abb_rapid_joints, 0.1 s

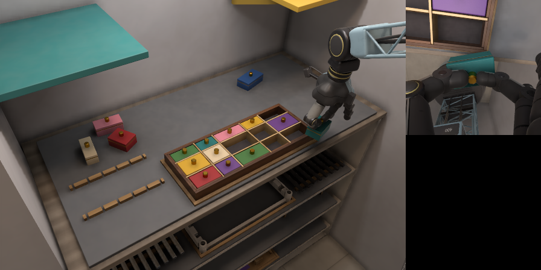R joints -20 9 -51 114 8 56 70, 539 -244 118, 6 -5 -100, -24 -97 3, 8, tips 0 -19 157, 30 103 173, 0 13 160, -30 97 175. Torso joints 312. Camera 316 611 793, 46 -58 -67, -78 -63 0
MoveAbsJ [-20.4,8.9,-51.4,113.8,7.6,56.2,69.7], vmax, fine, tool0;
g_MoveTo 8.4;
Set_thumb [0.0,-18.6,156.8];
Set_index [30.3,102.7,173.0];
Set_middle [0.0,13.2,159.5];
Set_ring [-30.3,97.3,175.3];
Set_torso [312.2];

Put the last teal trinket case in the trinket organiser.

MoveAbsJ [-25.7,8.2,-49.4,114.5,4.5,53.4,84.6], vmax, fine, tool0;
g_MoveTo 0.0;
Set_thumb [0.0,-8.4,152.3];
Set_index [30.3,99.7,174.1];
Set_middle [0.0,-4.0,149.7];
Set_ring [-30.3,94.4,176.7];
